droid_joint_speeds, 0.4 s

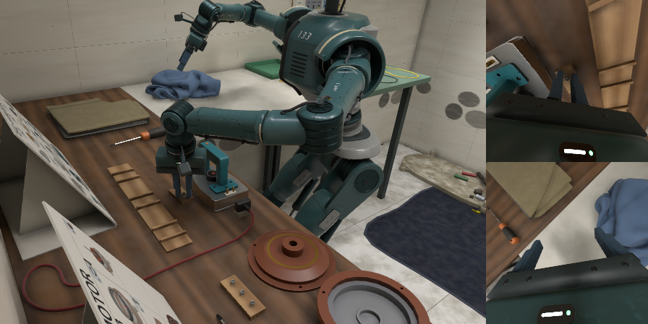R joints 100 75 -90 126 -106 81 57, 449 -313 181, 48 -4 -87, -9 -100 0, 100. L joints 76 60 -84 93 -90 81 112, 474 312 27, -2 -13 -99, 98 -18 0, 15. Torso joints 352. Base. Camera 494 1134 558, -17 -86 -48, -98 17 4

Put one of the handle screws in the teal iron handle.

[0.00, 0.00, 0.00, 0.00, 0.00, 0.00, 0.00, 0.09, 0.01, 0.00, 0.00, 0.00, 0.00, 0.01, 0.00, 0.95, 0.000, 0.000, 0.000, 0.000]
